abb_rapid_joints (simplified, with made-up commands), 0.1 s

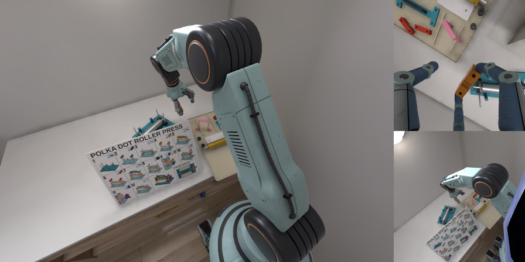R joints -6 35 82 -15 58 -73, 566 3 187, 1 -21 -98, 7 98 -21, 80, tips 0 -53 146, 39 21 146, -41 21 147. Torso joints 290. Base. Head -26 54. Camera 37 178 732, 52 -25 -81, -44 -90 0
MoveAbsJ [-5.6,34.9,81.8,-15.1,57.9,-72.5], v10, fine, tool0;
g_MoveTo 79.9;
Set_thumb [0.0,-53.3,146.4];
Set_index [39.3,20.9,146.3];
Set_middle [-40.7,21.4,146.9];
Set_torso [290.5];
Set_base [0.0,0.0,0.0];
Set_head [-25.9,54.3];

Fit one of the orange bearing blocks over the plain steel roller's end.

MoveAbsJ [-10.1,40.2,72.4,-17.7,60.1,-79.9], v400, fine, tool0;
g_MoveTo 65.0;
Set_thumb [0.0,-53.1,146.4];
Set_index [33.8,20.2,145.5];
Set_middle [-35.2,20.6,146.4];
Set_base [-0.1,0.0,0.0];
